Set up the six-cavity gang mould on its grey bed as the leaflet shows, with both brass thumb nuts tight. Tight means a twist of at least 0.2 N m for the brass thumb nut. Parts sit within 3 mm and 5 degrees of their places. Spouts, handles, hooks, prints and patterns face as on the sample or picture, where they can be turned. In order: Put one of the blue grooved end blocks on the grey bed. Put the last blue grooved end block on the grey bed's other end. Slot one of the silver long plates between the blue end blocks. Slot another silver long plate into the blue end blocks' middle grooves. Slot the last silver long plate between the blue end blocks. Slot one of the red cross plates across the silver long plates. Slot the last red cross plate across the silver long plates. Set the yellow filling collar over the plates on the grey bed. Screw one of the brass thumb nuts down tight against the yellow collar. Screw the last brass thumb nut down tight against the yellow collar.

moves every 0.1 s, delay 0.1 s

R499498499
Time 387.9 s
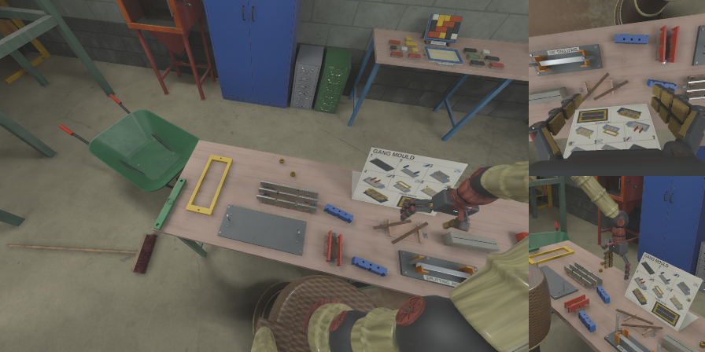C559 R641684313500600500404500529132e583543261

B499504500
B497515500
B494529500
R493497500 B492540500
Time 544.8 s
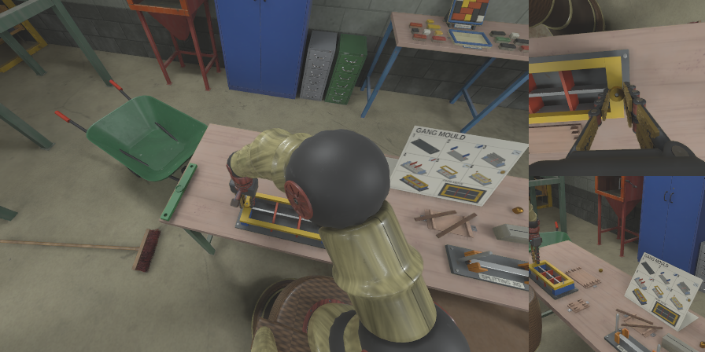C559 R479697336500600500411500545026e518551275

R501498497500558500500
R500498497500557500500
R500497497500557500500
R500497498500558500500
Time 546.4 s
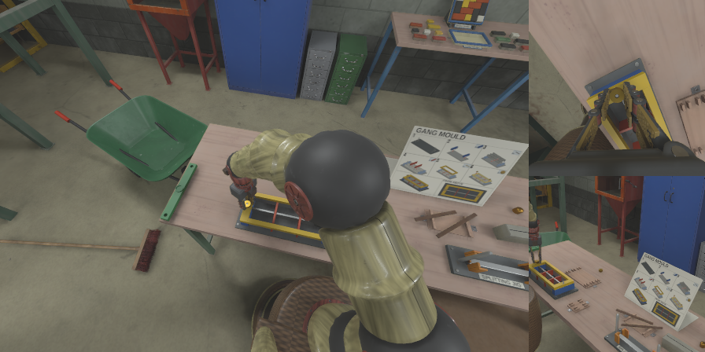C559 R479697336500600500567500574027e518551275

hold
hold
R501498496500502500515
hold
hold
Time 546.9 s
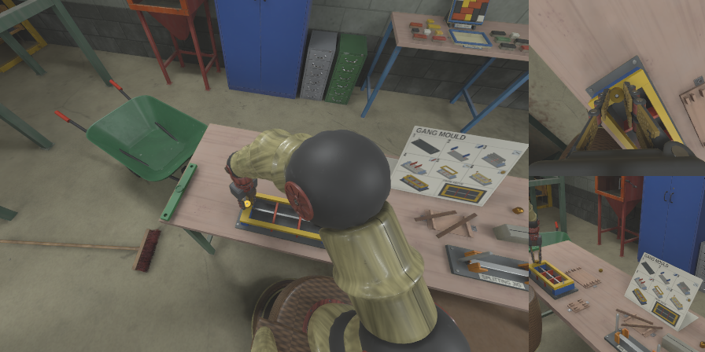C559 R479697336500600501569500572027e518551274

R501498497
hold
hold
R501495500
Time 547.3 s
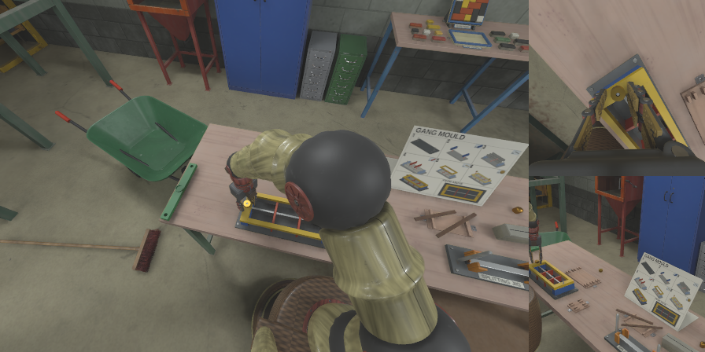C559 R479697336500600500570500571042e518551275

R501488499
R501480499
R502475499
R508477504500499500512
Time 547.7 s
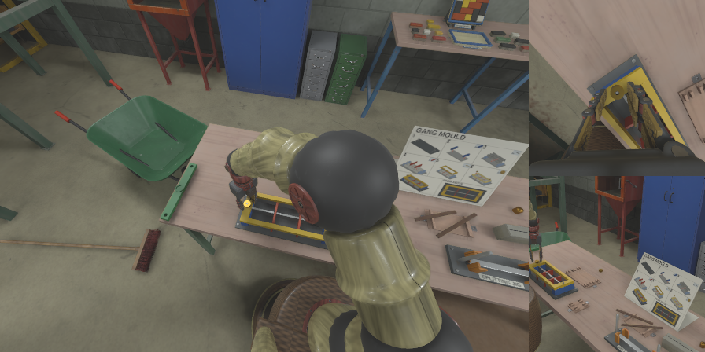C559 R479692336500600500571500571042e520548272

R516485511500497500500
R525493520500489500500
R534497527500478500500
R540498531500468499500
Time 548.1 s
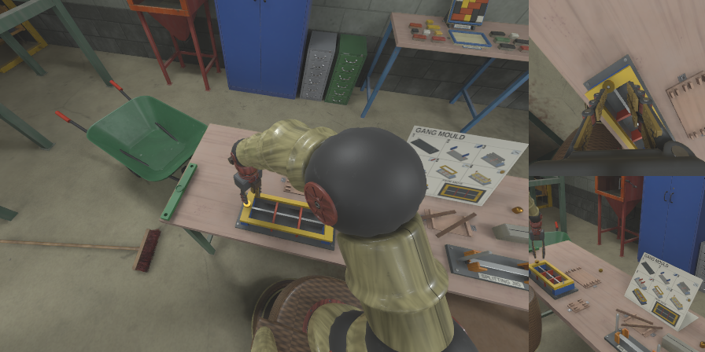C559 R487687342499600500563500578044e525547274

R541498532500462499500
R541498532500458499500
R541498531501456499500
R541499531501456500500
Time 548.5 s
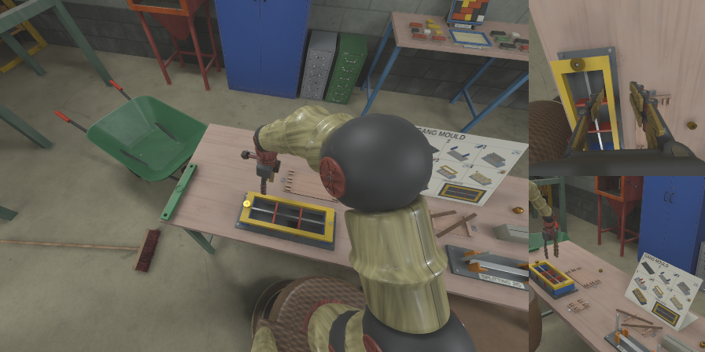C559 R503687356500600499512501599054e531550281

R540498532501456500500
R541499532501456499500
R541498532501456499500
R541499531501456499500
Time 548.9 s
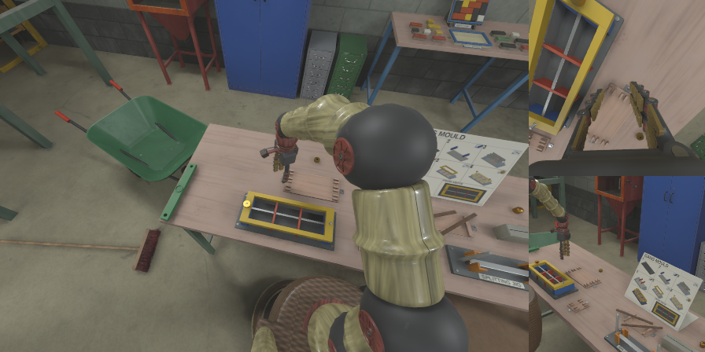C559 R520687369499600500452500588054e537553289

R541498531501457499500
R541498531501457499500
R540498532501456500500
R540498532501456500500
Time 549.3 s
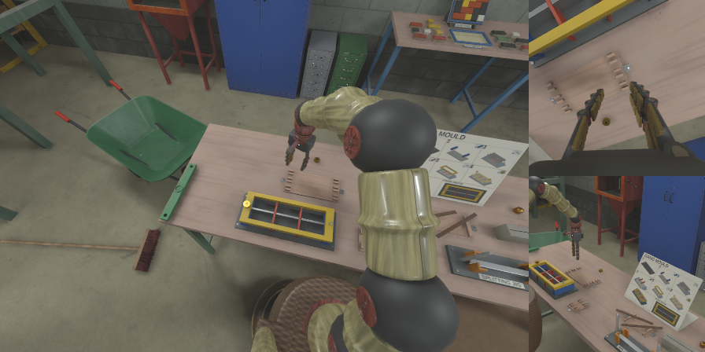C559 R536687383500600500410500543054e544558298

R541498532501456499500
R541499531501458499500
R540500531501462499500
R536506528501471499500
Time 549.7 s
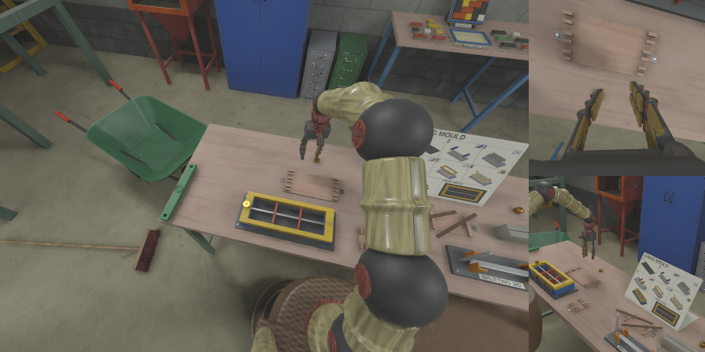C559 R552687396499600500401499483054e551566306

R530515523501483499500
R521523515501493500500
R512527508501498500500
R505524502
